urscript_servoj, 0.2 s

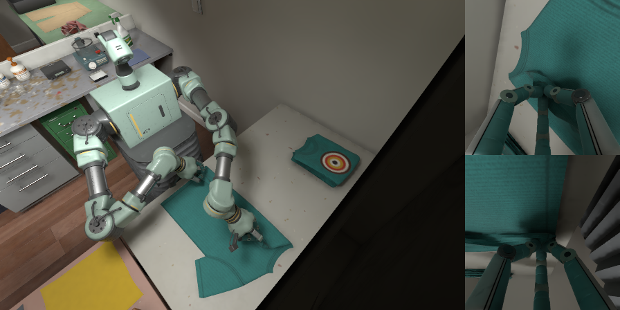R joints 73 27 -78 133 -132 88 109, 337 34 35, 1 51 -86, -86 44 25, 0, tips 0 -12 146, 4 3 148, -6 1 149. L joints 96 -9 -114 45 -125 89 -84, 700 -1 43, 43 26 -86, -35 -84 -42, 3, tips 0 11 144, 7 -3 142, -8 -4 143. Torso joints 248. Base. Camera 896 -237 901, -48 39 -78, 69 72 -6
servoj([1.2776, 0.4697, -1.3614, 2.3271, -2.3005, 1.5323, 1.8949]) # right
rq_move(255) # right
set_thumb([0.000, -0.012, 0.146]) # right
set_index([0.004, 0.003, 0.148]) # right
set_middle([-0.006, 0.001, 0.149]) # right
servoj([1.6795, -0.1585, -1.9824, 0.7851, -2.1863, 1.5481, -1.4707]) # left
rq_move(250) # left
set_thumb([0.000, 0.011, 0.144]) # left
set_index([0.007, -0.003, 0.142]) # left
set_middle([-0.008, -0.004, 0.143]) # left
set_torso([0.248])
set_base([0.000, 0.000, 0.0000])

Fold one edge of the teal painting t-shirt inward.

servoj([1.2600, 0.4770, -1.3672, 2.3267, -2.3126, 1.5197, 1.8906]) # right
rq_move(164) # right
set_thumb([0.000, 0.019, 0.125]) # right
set_index([-0.036, -0.020, 0.106]) # right
set_middle([0.036, -0.021, 0.105]) # right
servoj([1.6609, -0.1718, -1.9923, 0.7668, -2.1946, 1.5385, -1.4647]) # left
rq_move(212) # left
set_thumb([0.000, -0.012, 0.128]) # left
set_index([-0.021, 0.013, 0.117]) # left
set_middle([0.021, 0.012, 0.118]) # left
